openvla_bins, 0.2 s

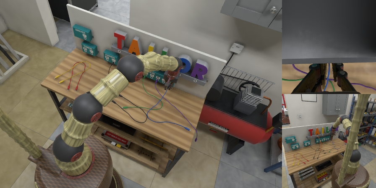R 189 -49 1388, -2 44 90, 92 37 -16, 11. Base. Camera 1164, 9 -57 -82

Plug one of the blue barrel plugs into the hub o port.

129 126 130 129 128 127 0 128 128 128
